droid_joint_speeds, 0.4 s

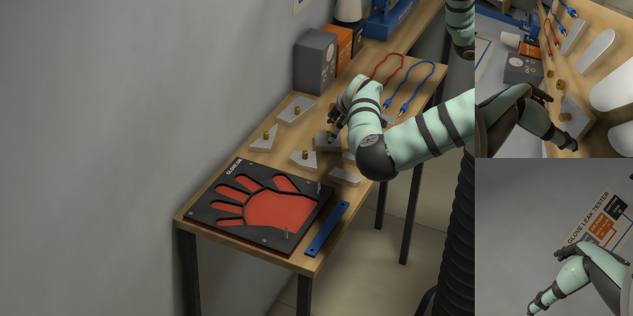R joints 44 15 -14 138 26 -91 148, 480 -73 482, 59 79 17, 81 -59 -5, 81, tips 13 -10 103, 18 89 104, 3 89 105. L joints 52 39 -65 101 46 -59 22, 501 54 45, 38 18 -91, -42 91 0, 52, tips 12 4 105, 13 -83 106, 5 -37 62. Torso joints 282. Base. Camera -44 1471 1096, 40 -69 -60, -87 -49 -2

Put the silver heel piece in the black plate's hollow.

[0.00, 0.00, 0.00, 0.00, 0.00, 0.00, 0.00, 0.00, 0.000, 0.000, 0.000, 0.000, 0.000, 0.000, 0.000, 0.000, 0.000, -0.08, -0.06, -0.03, -0.13, -0.13, 0.13, -0.05, 0.37, 0.000, 0.000, 0.000, 0.000, 0.000, 0.000, 0.000, 0.000, 0.000, 0.000, 0.000, 0.000, 0.000]
